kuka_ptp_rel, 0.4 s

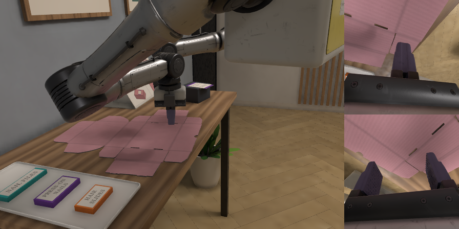R joints 61 34 -82 102 65 -87 -9, 478 -129 901, 0 0 -100, 97 -23 0, 76. L joints 55 18 -88 111 55 -94 37, 359 -7 883, 0 0 -100, -81 -59 -1, 0. Torso joints 405. Base. Camera -195 646 1207, 61 -72 -34, -78 -63 -5

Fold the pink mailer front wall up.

R: PTP_REL {A1 6.07, A2 -5.64, A3 -1.54, A4 -8.54, A5 4.64, A6 -0.10, A7 -33.07}
R: GRIP(93.6)
L: PTP_REL {A1 -0.51, A2 -9.19, A3 -2.83, A4 2.77, A5 -0.26, A6 -4.43, A7 1.58}
